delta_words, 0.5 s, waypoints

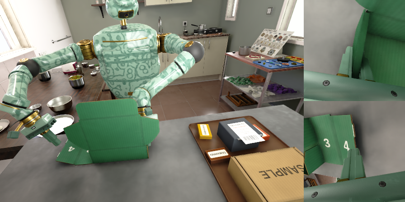R -435 443 471, 41 91 -2, -91 40 -14, 0. L -56 480 475, 3 81 -59, -100 0 -6, 9. Base. Camera 509, -4 50 87, 100 7 0

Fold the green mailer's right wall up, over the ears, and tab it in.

R left 13 down 46 near 10 cw 6 tipright 10 L right 1 down 6 near 2 cw 1 close 1 B500500500
